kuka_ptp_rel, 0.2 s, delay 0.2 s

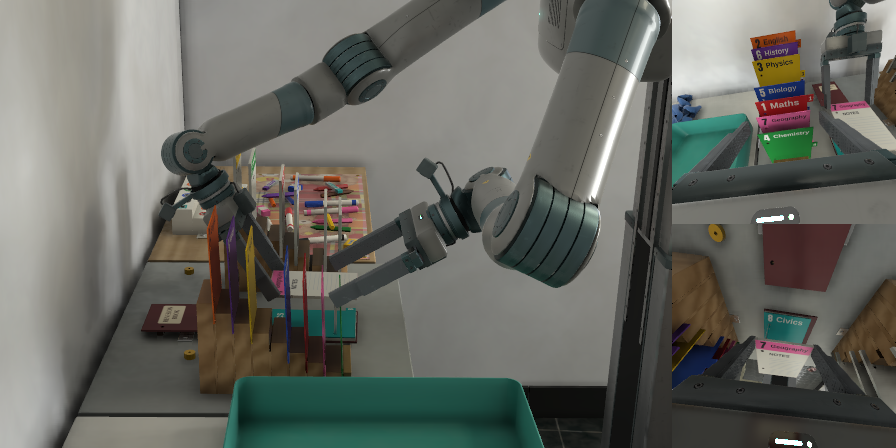R joints 54 -7 -58 32 61 -102 36, 565 8 93, -53 3 -84, -4 -100 0, 104. L joints 30 45 -97 131 -35 -88 97, 457 191 172, 86 0 -50, 0 -100 0, 128. Torso joints 899. Base. Camera 480 1567 760, -1 -94 -34, -100 1 1

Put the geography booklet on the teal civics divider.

R: PTP_REL {A1 0.53, A2 -1.16, A3 -0.10, A4 -3.36, A5 -0.22, A6 1.23, A7 -1.73}
R: GRIP(95.9)
L: PTP_REL {A1 0.18, A2 -0.03, A3 0.27, A4 -0.69, A5 0.35, A6 0.69, A7 0.19}
L: GRIP(128.0)
